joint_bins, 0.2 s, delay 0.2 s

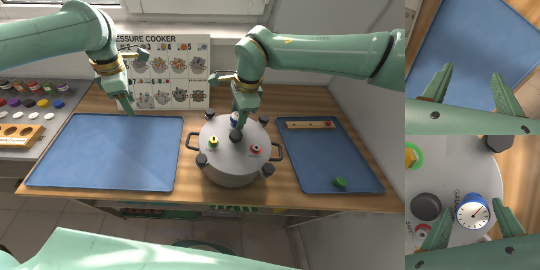R joints 106 17 -103 87 -111 94 -64, 513 -52 935, -1 1 -100, 97 25 -1, 57. L joints 102 56 -91 107 127 -109 21, 485 281 974, 1 -1 -100, -90 -44 -1, 56. Torso joints 289. Base. Head 8 54. Camera 158 10 1315, 58 8 -81, 14 -99 0

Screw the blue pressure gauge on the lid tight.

128 128 129 129 127 129 138 40 128 128 128 128 128 128 128 130 128 128 128 128 128 128
